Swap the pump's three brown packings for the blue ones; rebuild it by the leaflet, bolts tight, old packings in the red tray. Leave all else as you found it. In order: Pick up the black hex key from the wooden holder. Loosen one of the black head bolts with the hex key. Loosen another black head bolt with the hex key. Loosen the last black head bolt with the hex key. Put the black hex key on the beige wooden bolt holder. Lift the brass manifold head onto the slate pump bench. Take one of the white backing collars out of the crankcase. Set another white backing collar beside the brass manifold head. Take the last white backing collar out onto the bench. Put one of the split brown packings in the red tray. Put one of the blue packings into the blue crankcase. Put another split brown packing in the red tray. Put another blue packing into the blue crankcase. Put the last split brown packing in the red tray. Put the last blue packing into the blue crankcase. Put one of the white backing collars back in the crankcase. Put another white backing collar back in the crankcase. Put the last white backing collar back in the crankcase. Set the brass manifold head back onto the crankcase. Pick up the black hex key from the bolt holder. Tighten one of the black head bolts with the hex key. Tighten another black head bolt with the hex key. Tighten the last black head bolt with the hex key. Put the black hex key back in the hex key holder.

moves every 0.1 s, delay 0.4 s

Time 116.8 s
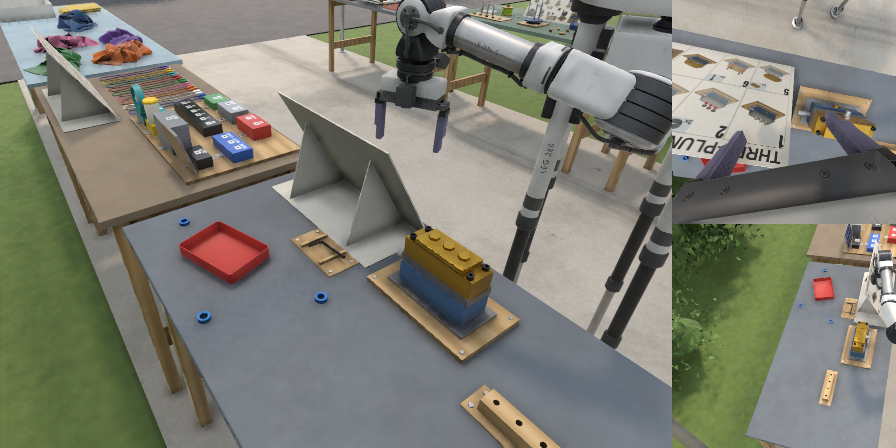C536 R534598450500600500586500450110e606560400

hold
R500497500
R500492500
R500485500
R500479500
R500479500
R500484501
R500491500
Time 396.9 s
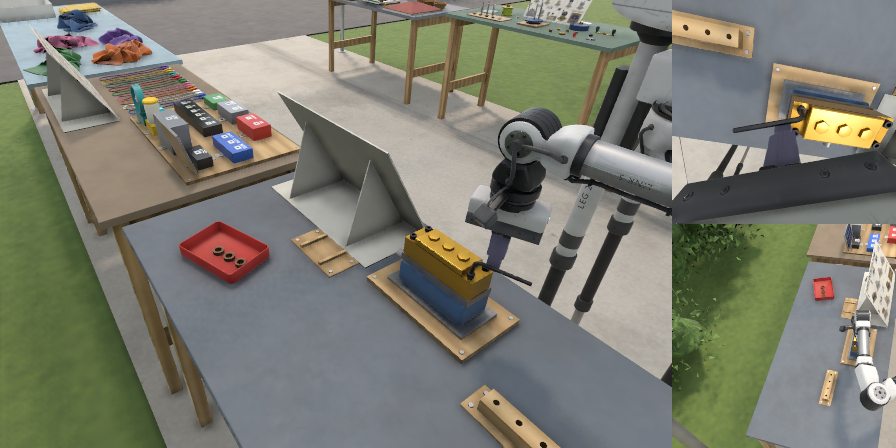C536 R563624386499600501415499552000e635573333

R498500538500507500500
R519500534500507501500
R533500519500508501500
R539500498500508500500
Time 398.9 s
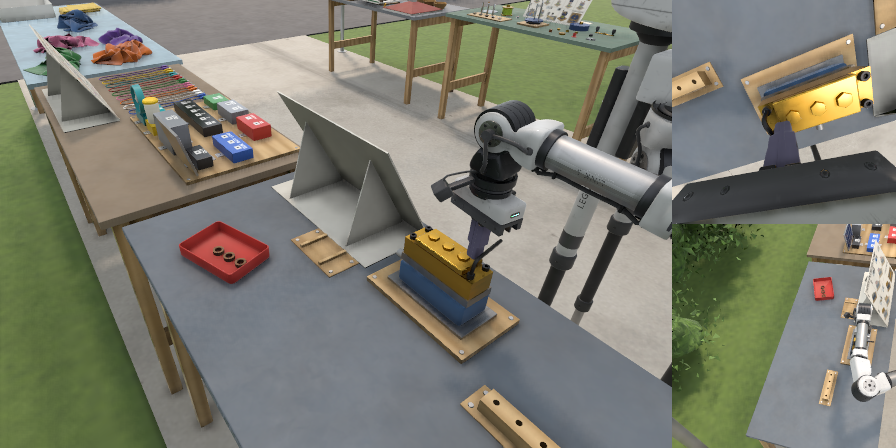C536 R560625396500600500453500588000e623577334

R462500502500507500500e465502506
R468500523500508500500e459500509
R485500536500508500500e466498509
R505500539500507501500e481497506
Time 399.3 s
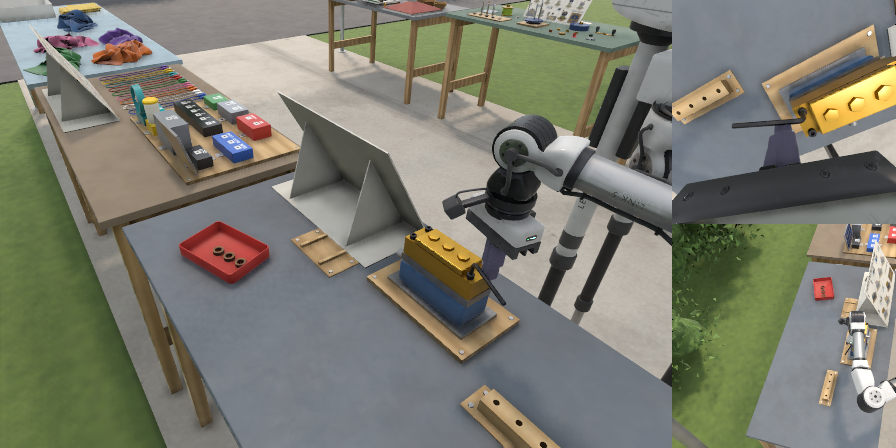C536 R559625382500600500463500593000e633581331

R525500529500507501500e501499500
R537500512500508500500e519502494
R537500491500508500500e536499491
R527500471500507500500e547493491
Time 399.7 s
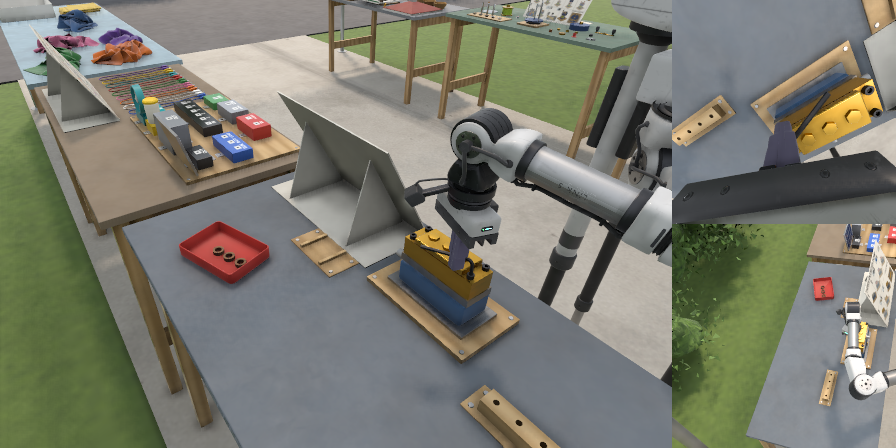C536 R549625392501600500473500596000e619581335

R509500462500507500500e538495494
R488501462500507499500
R470501472500507499500
R459501484500507500500
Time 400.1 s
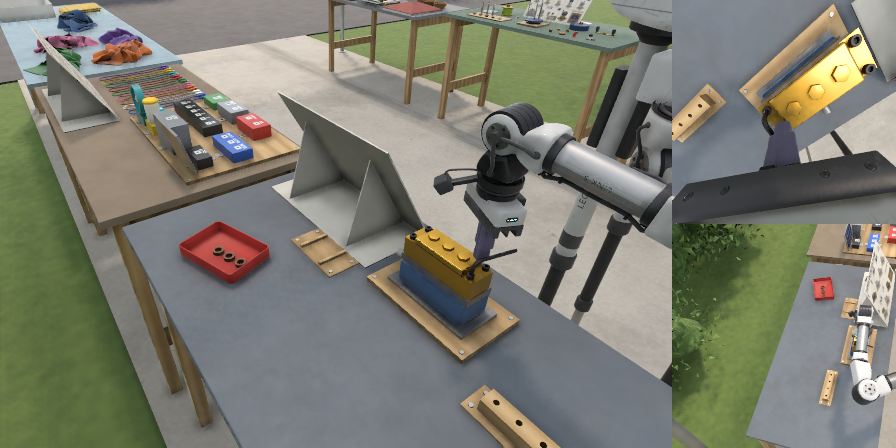C536 R562625394499600500484500599000e625581333

R460501499500506500500
R466501511500505500500
R477500514
R489500509499501501500
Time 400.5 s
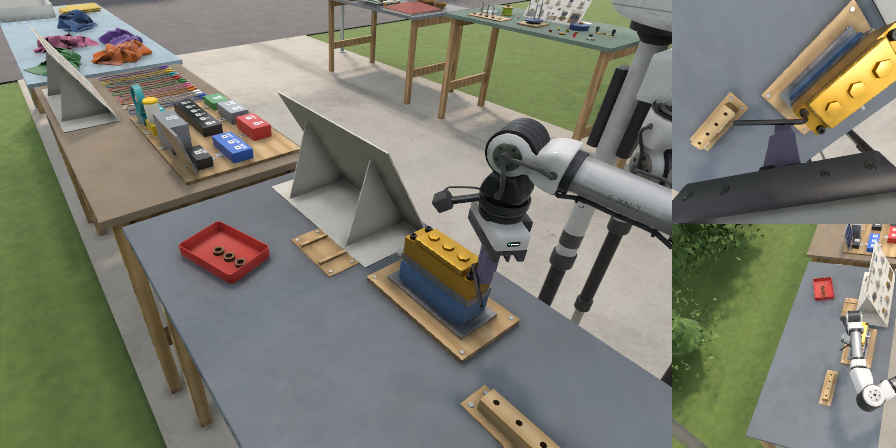C536 R557625381500600500493500600000e632580332

R498500503
hold
hold
hold
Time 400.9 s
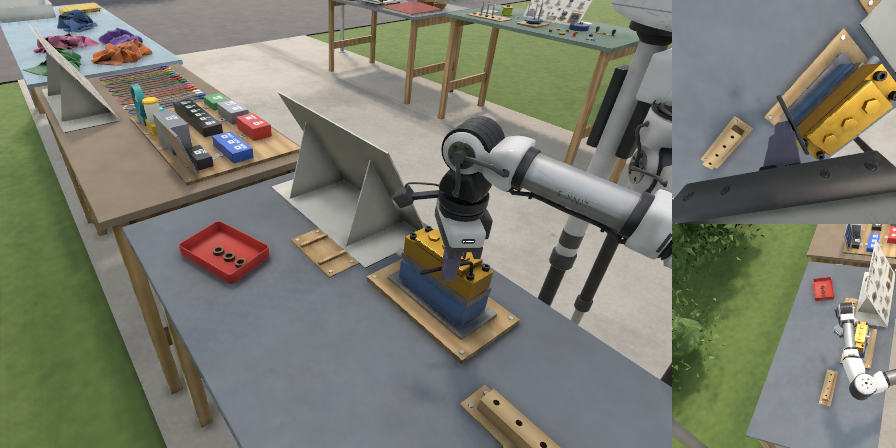C536 R544625384501600501499499600000e619580335

hold
hold
R500501499
hold
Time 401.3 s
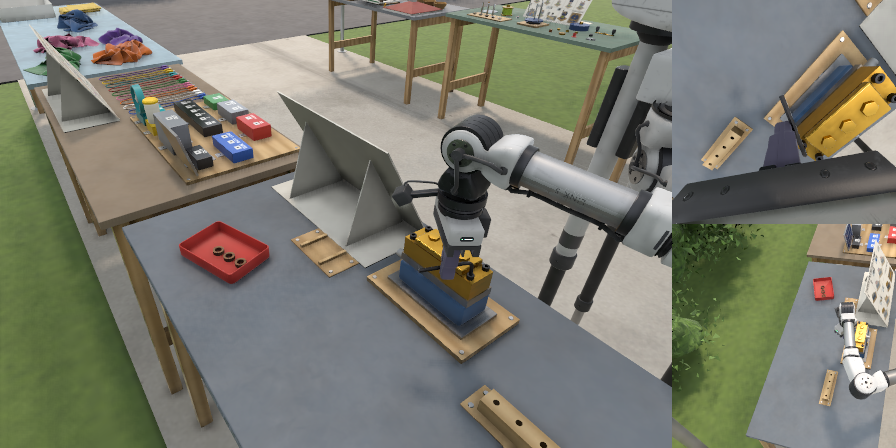C536 R544625384500600500499500600000e619579335

hold
hold
hold
hold
hold
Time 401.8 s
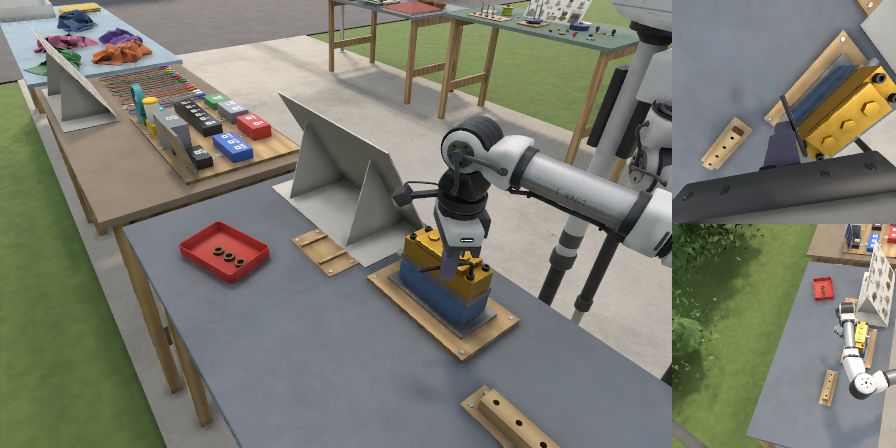C536 R544626384500600500499500600000e619579335

hold
R496500511
R493500523
R496500537
R505501543
R520501544
R534500537e499497501
R543500523e513501494
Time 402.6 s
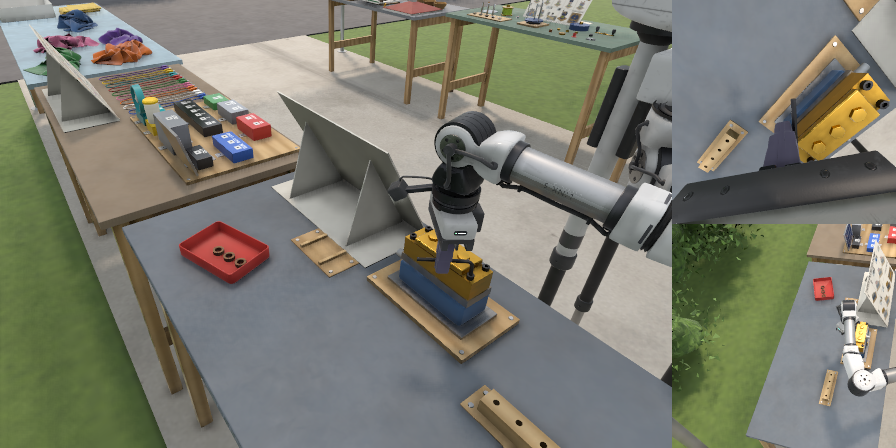C536 R543626390500600500499500600000e615579336

R545500508
R541500494
R537500486
R532501481
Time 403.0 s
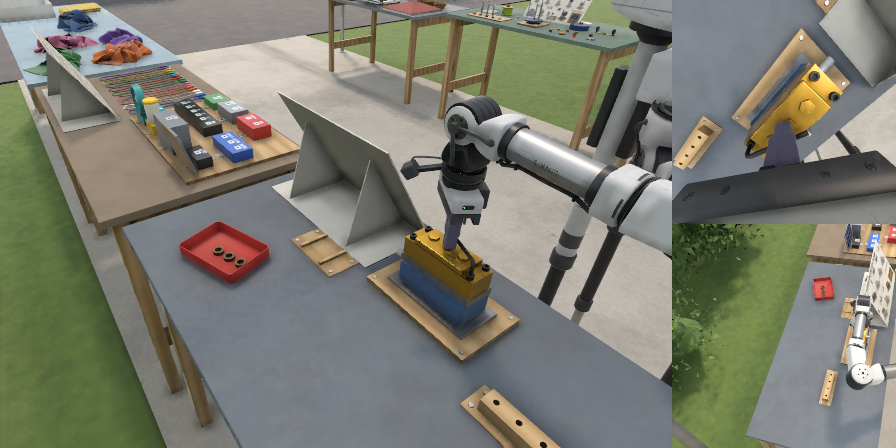C536 R552626406500600500499500600000e610576339

R528501479
R523501478
R519501477
R515501479
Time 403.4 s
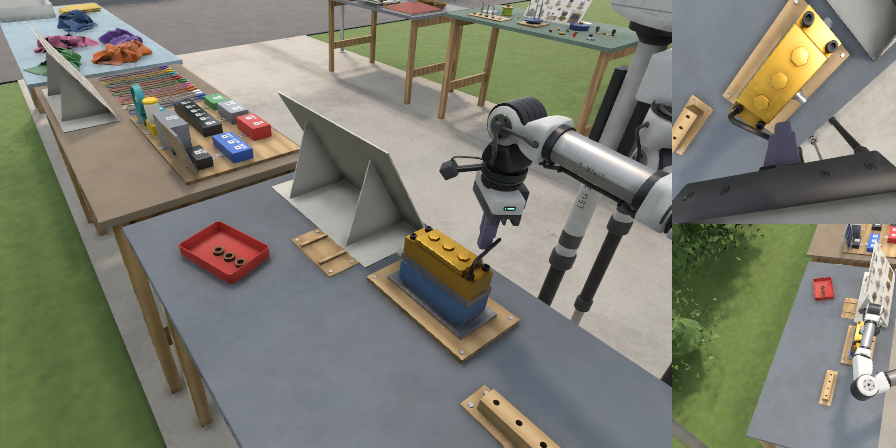C536 R566626404498600500499500600000e622577334

R513501482
hold
R509501491
hold
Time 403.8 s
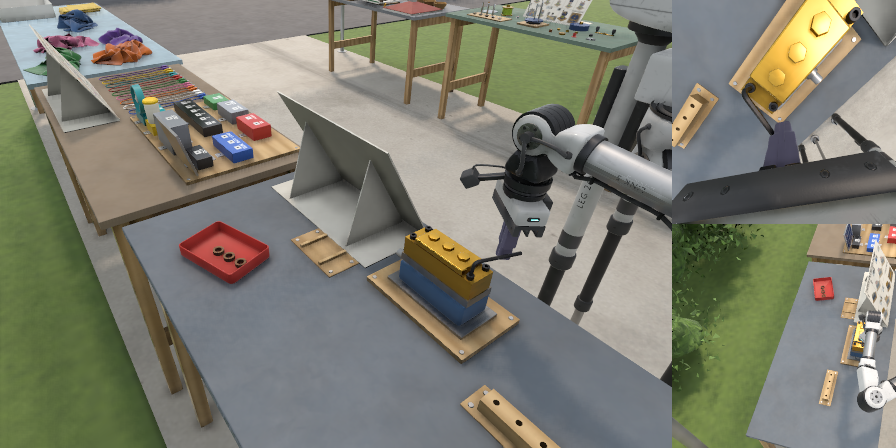C536 R572626397497600501500499600000e634580332

hold
hold
R506501498
R504501504
R503501508
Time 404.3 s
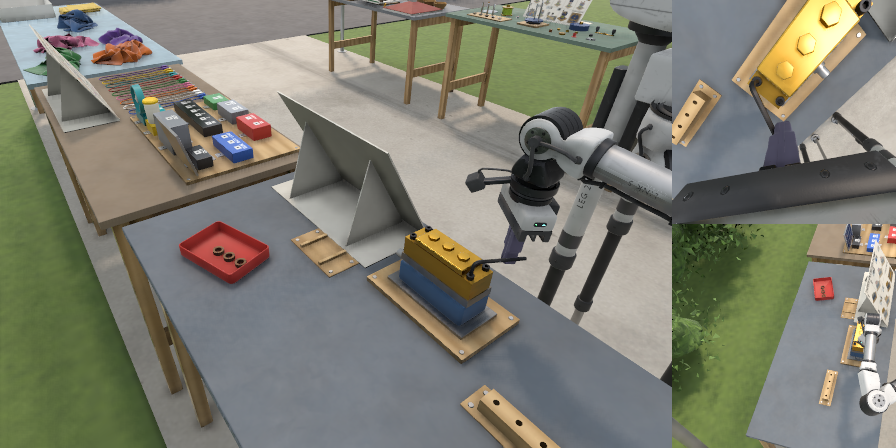C536 R573626395497600502500498600000e638582331

R499499510499500499522
R497492508500500499500
R498486503502500500500
R499485496511498501500e516518495
R497488490522495503500
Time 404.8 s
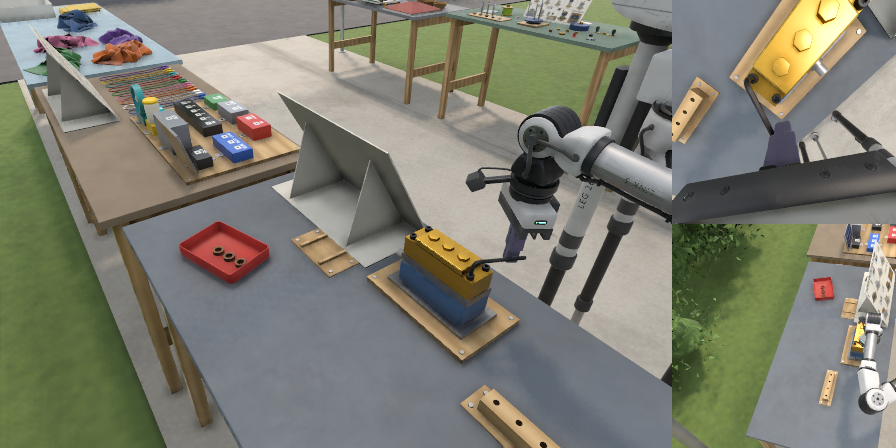C536 R574626396499600500499500600000e636580331

R495491483533493504500
R492492476539492507500
R491494473542492509500
R491496475542491510500
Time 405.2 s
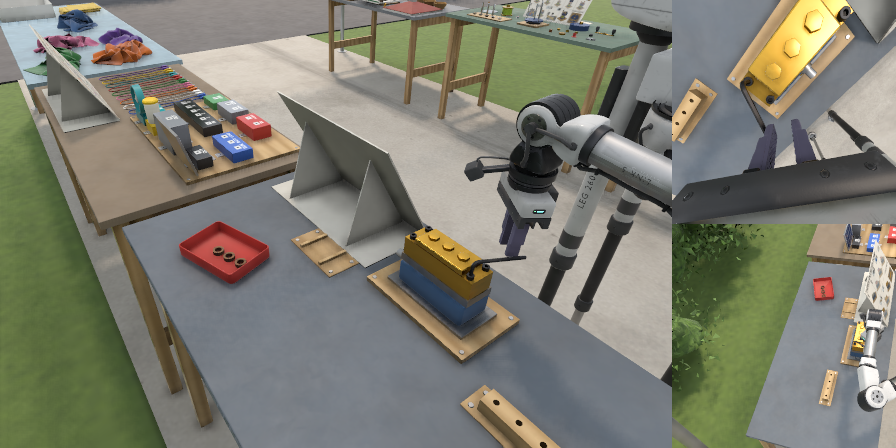C536 R573622398499600506498494600022e635581331

R492497478537492509500
R492499483530494508500
R493502493519496506500
R494504503509498503500
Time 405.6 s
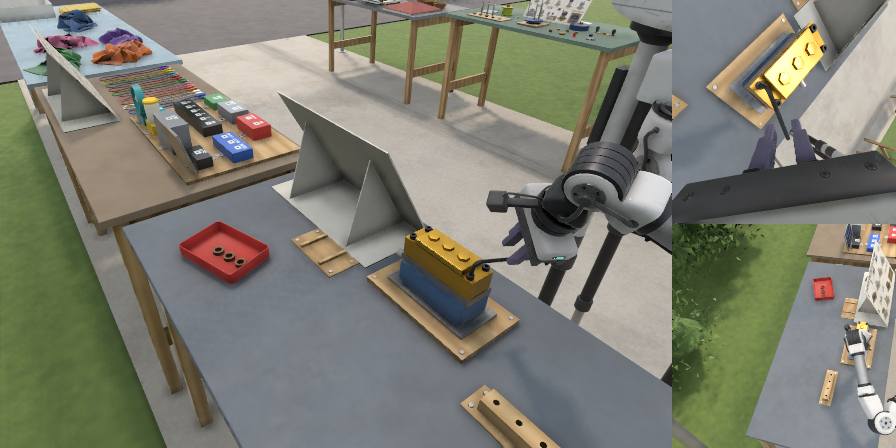C536 R571619390488584553492446583022e654609331

R497503506503499501500
R499502503
hold
hold
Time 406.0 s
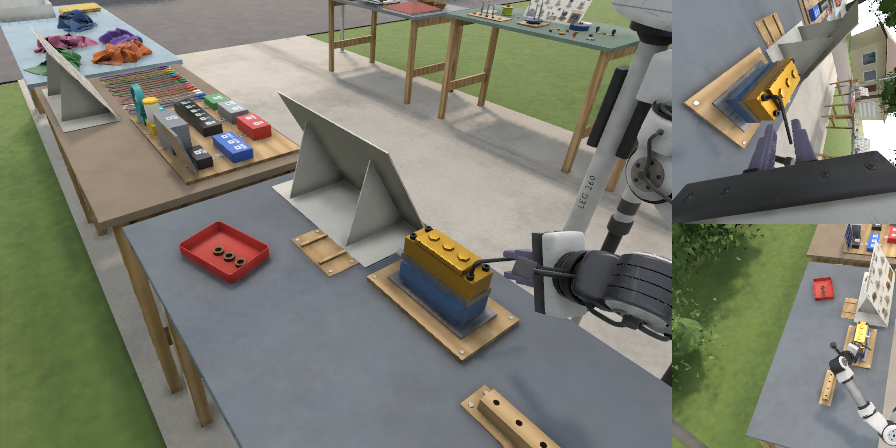C536 R568618383473552581494415552022e662632339

hold
hold
hold
hold
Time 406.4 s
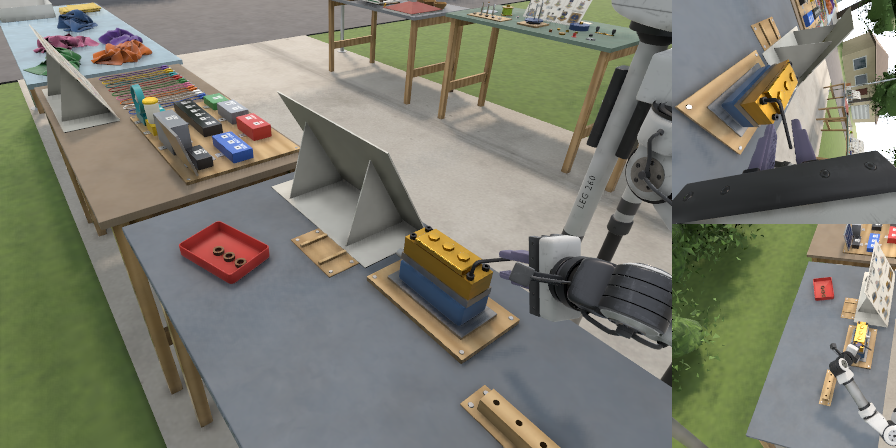C536 R567619385472549582494413550022e662634340

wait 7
R501503506500502500500
R502507511499503499500
R501509515499503499500
R500509514
R499508513500501500500
R498506511
R498503506
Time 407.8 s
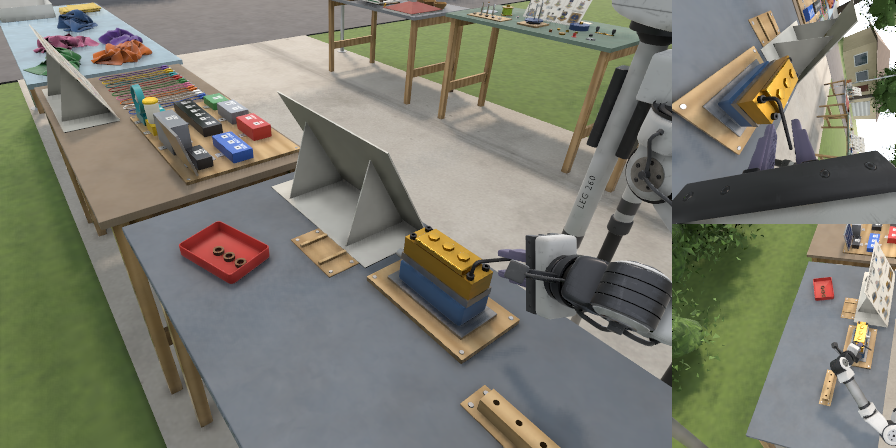C536 R567621388475550583495414551022e661634340

hold
hold
R500500500500500500478
hold
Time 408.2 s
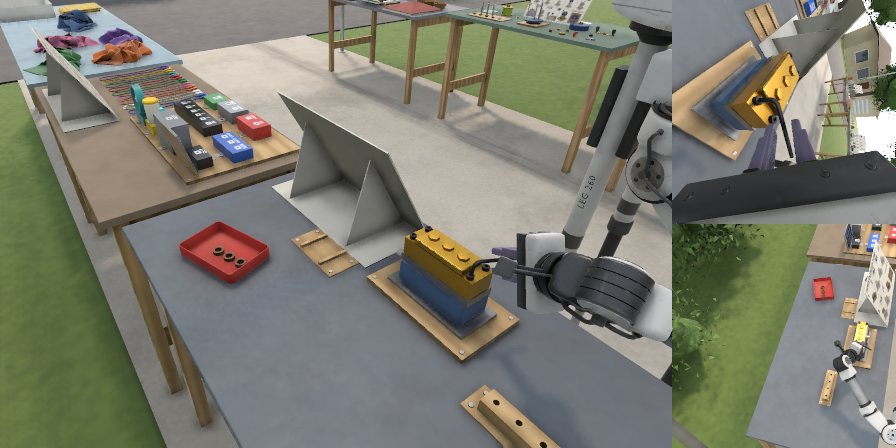C536 R567624393476550583495414551022e660636341

hold
hold
hold
hold
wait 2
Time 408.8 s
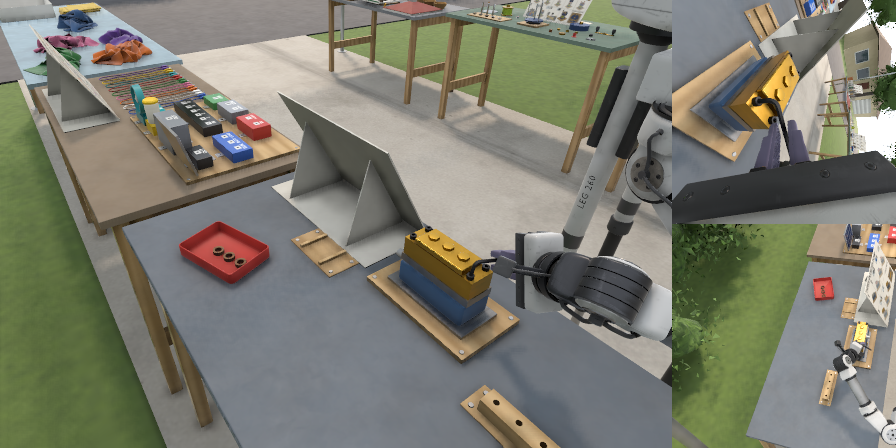C536 R567624393476550583495414551006e660636341

R500499500500500498500
R499498500501500496500
R499497499502500494500
R499496499502500495500
R499495500501500497500
R500493500
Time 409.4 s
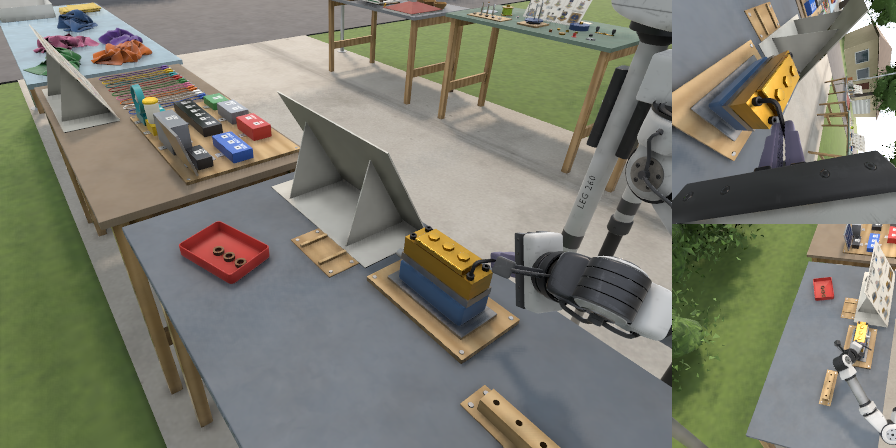C536 R566624393477551583493414551005e660636341

R499488499
R497485499499502500500
R488485500496505499500
R477489503493509498500
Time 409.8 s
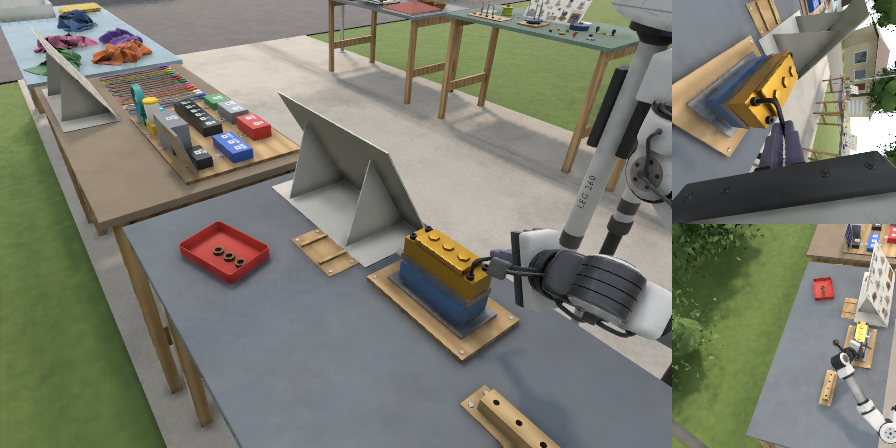C536 R566622393480550584489414549005e658634339

R465496512490513498500
R456503521487517499500
R450509527485519500500
R448512530484520501500
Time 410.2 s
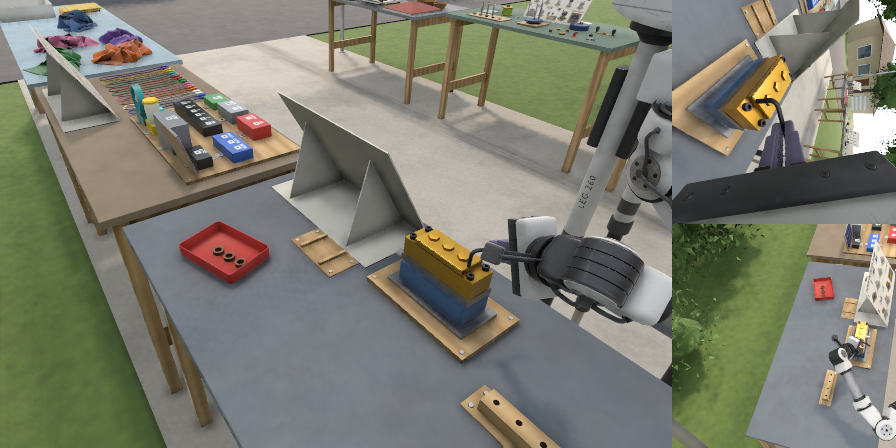C536 R563616392484553583490416553005e654628336

R449515533483520503500
R450517534483520504500
R451519534484520505500
R451520534484520506500
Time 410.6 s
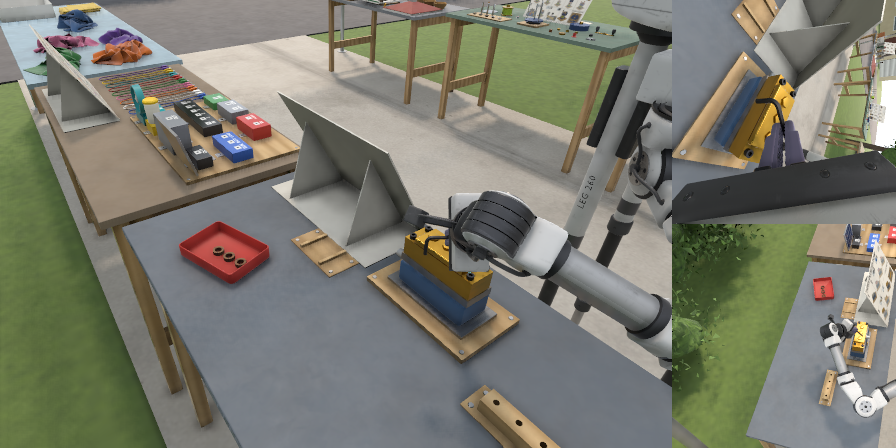C536 R545618400504568573503426568005e627614333

R451521535484520507500
R451522536485520509500
R452524536486520510500
R453526536486520511500
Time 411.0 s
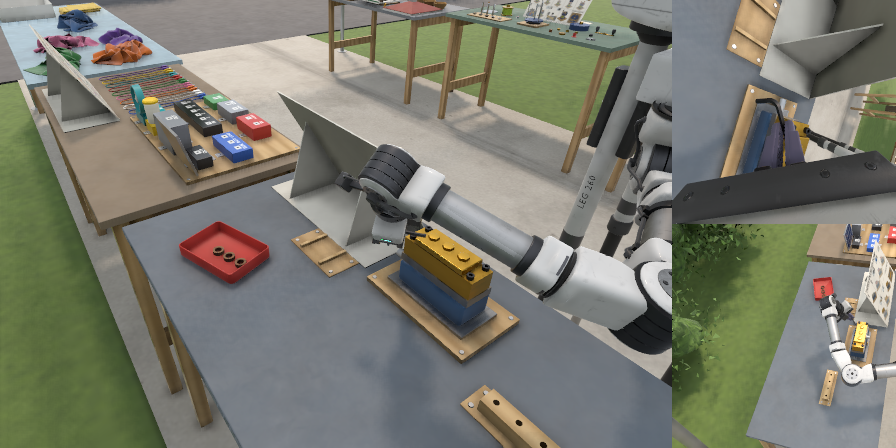C536 R525624414519583553528444578005e596602344

R456527537487520511500
R460529538488519512500
R470529534490517511500
R481527526492513510500
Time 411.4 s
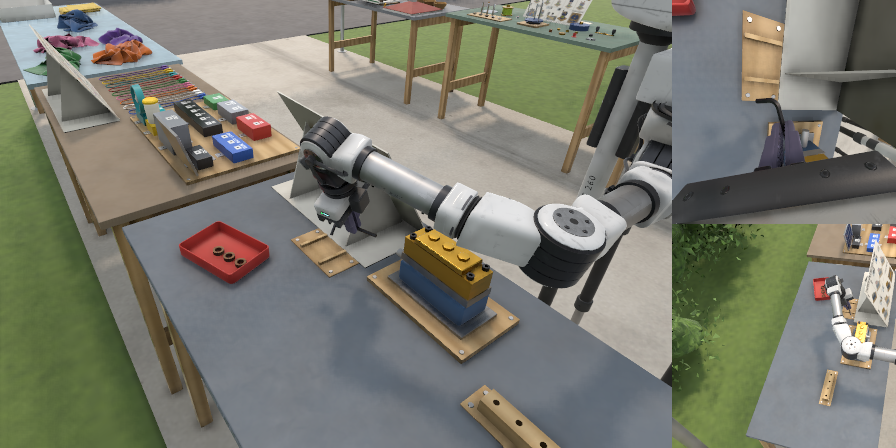C536 R505633428521593529555464576005e573594365

R491523515496508506500
R497518506498504503500
R500511501
hold
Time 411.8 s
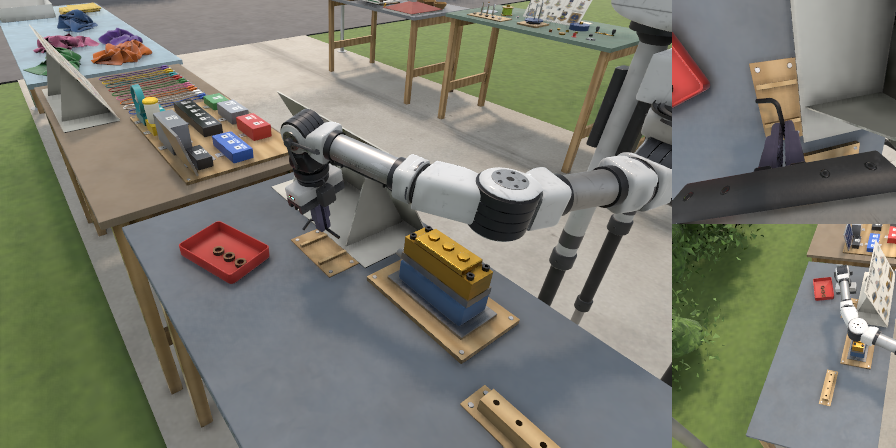C536 R491644443512599509576484563005e560592387

hold
hold
hold
R500508501501501499500
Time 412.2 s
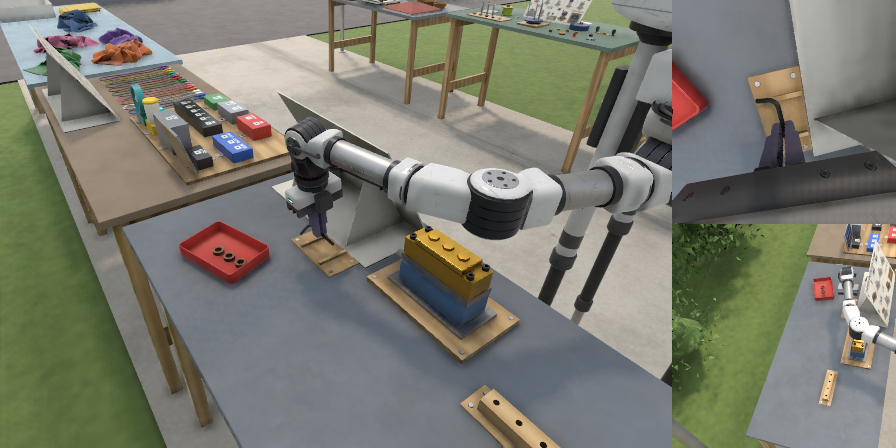C536 R490650446509599506580490559005e559594391

R500514502501501498500
R499516502
R499512501
R500510500
R500508500
R500505500
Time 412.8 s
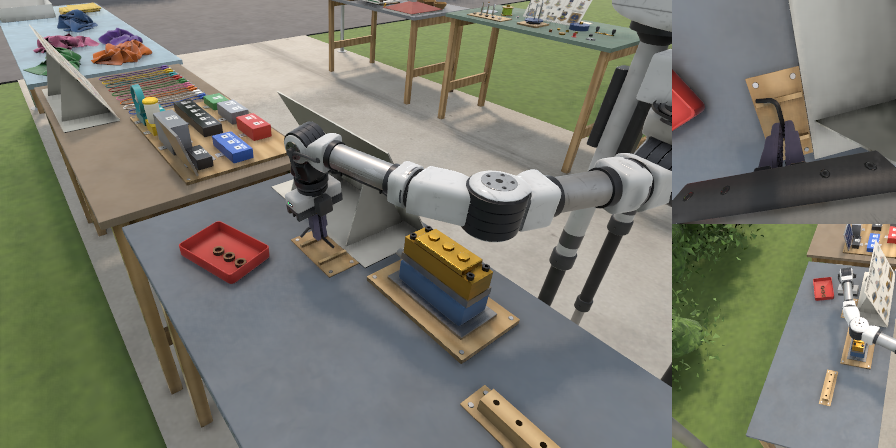C536 R490653446510599507580488559005e559596392

R500503500500500499513
hold
hold
hold
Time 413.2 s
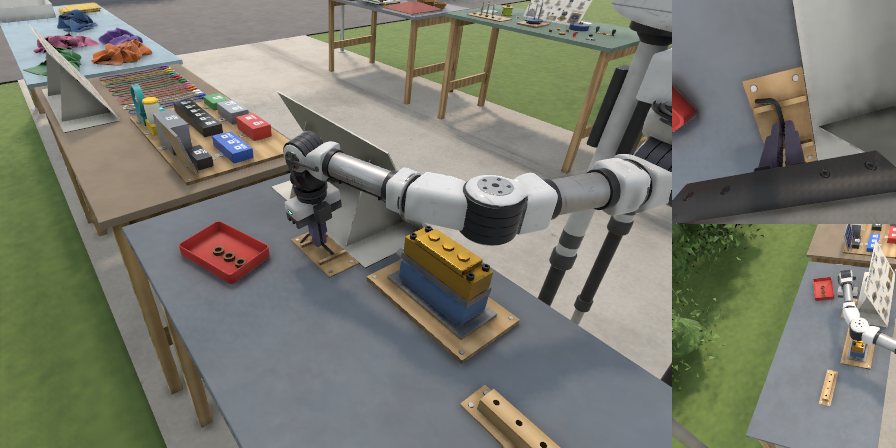C536 R490657446510599507580488558005e559598392

hold
hold
R499493500
R499485499500500500540
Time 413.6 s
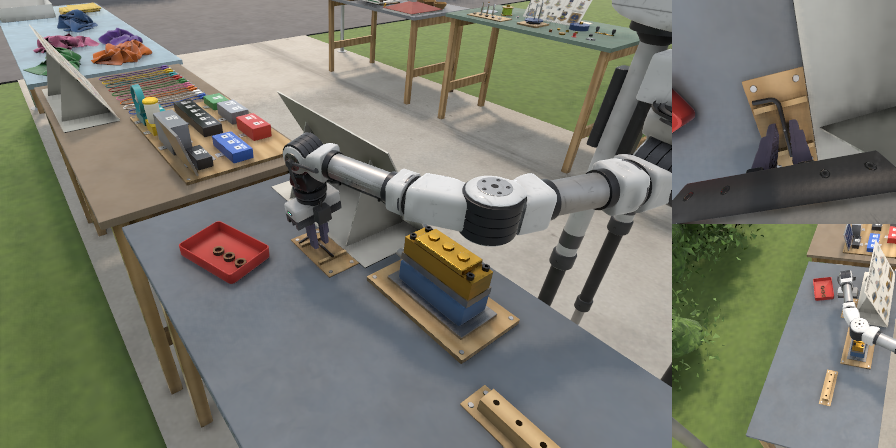C536 R490658446511599507580487558018e559598393

R497478498500500500540
R496475496500500500540
R491466493500500500540
R489458487500501500538
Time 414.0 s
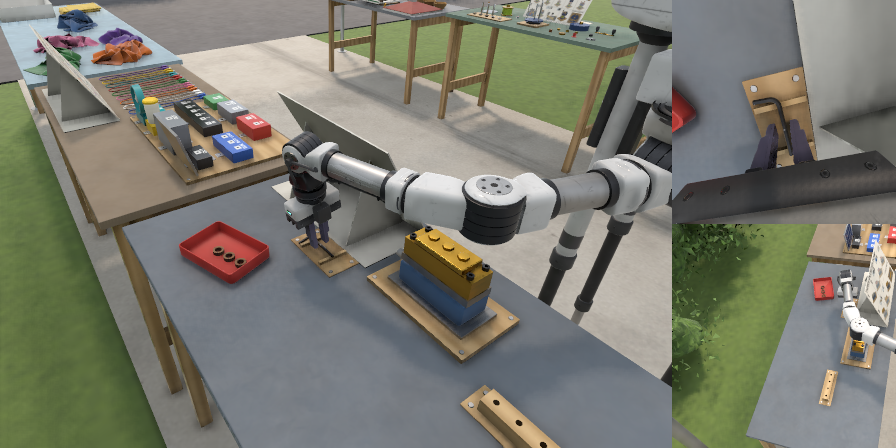C536 R489656446511599507580487558018e559598393

R492456474499500502500
R498462462498500504500
R503468451497500505500
R507472448497500504500e518488462
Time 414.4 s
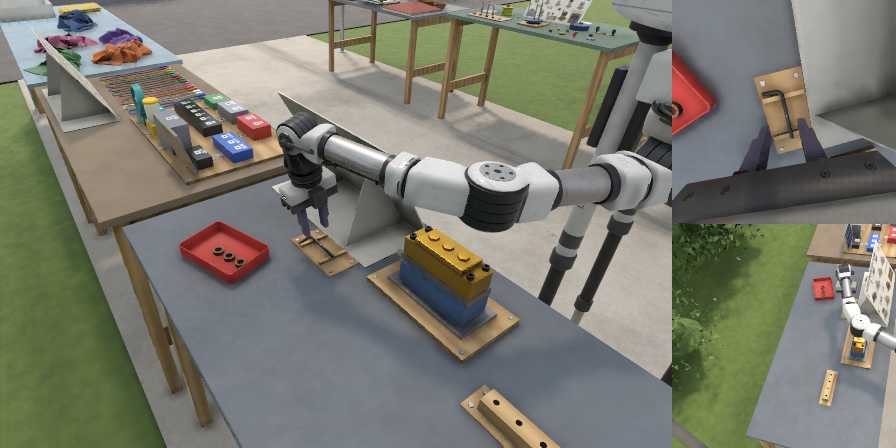C536 R487644444511599507580487558044e558593394

R508475449497500504500
R507477453497500504500
R505482463498500503500
R504487474499500502500
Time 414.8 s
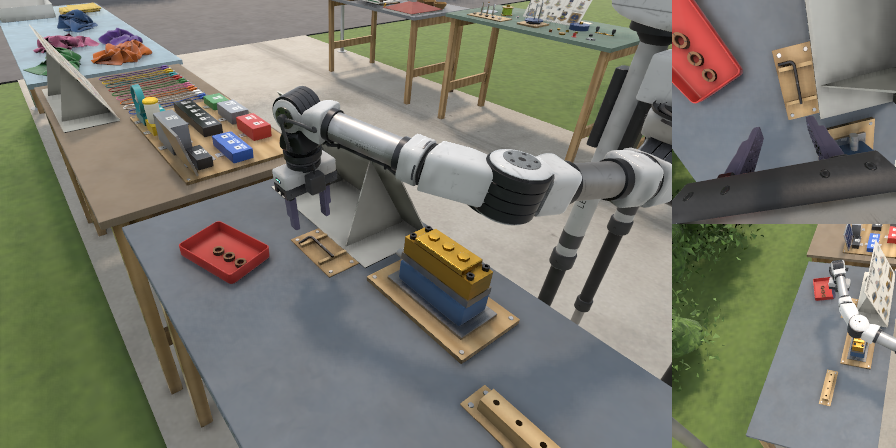C536 R487629428506600504581493558061e561584387

R502494488499500501500
hold
R500500500
hold
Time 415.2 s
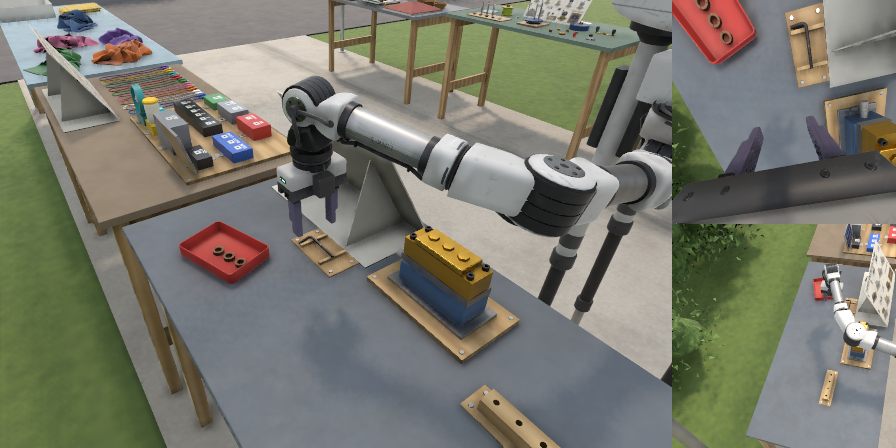C536 R489621411500600501581499559061e569580374

hold
hold
hold
hold
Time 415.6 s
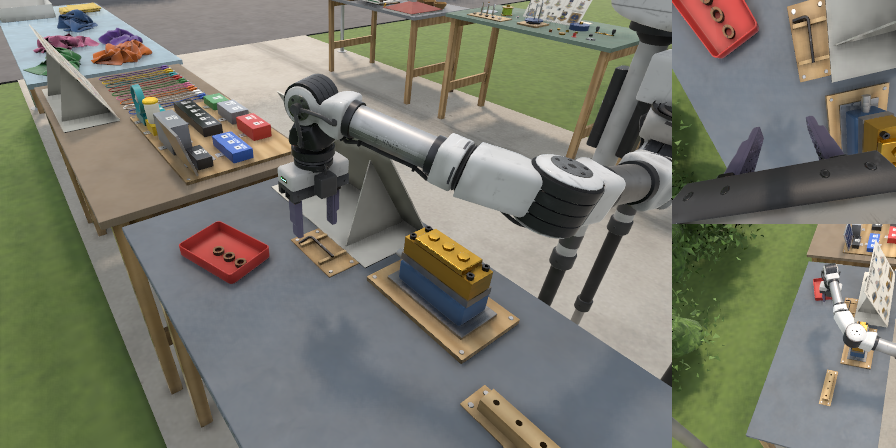C536 R490620409500600500581500559061e570579372

hold
hold
hold
hold
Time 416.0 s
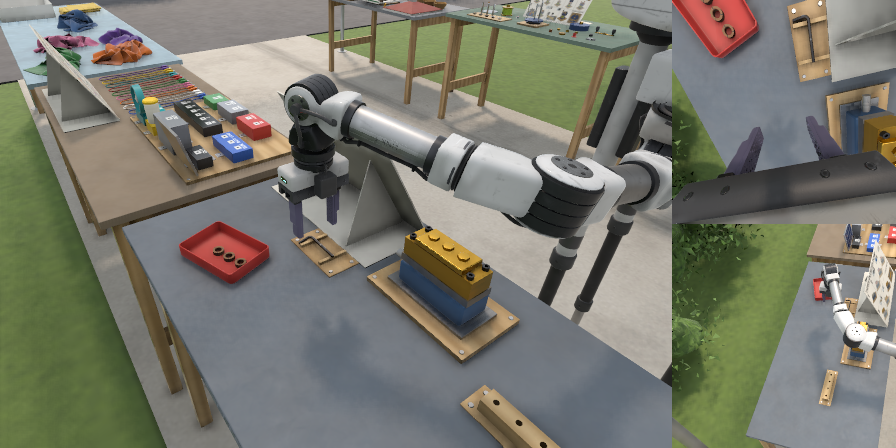C536 R490620409500600500581500559061e570579372

hold
hold
hold
hold
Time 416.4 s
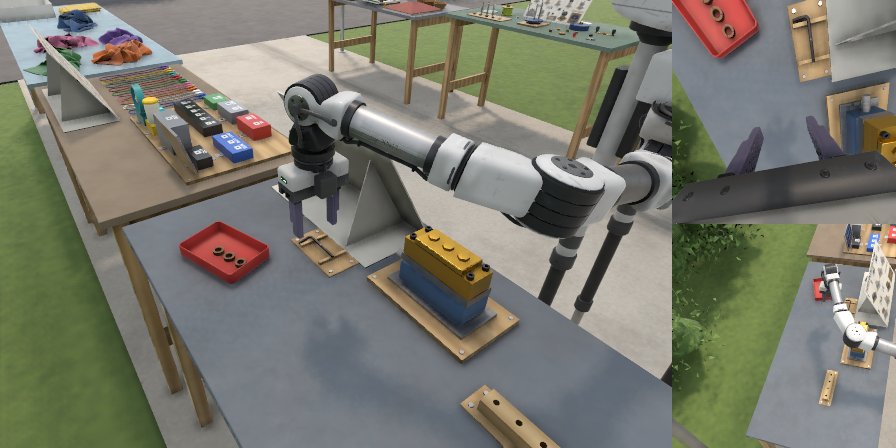C536 R490620409500600500581500559061e570579372

done
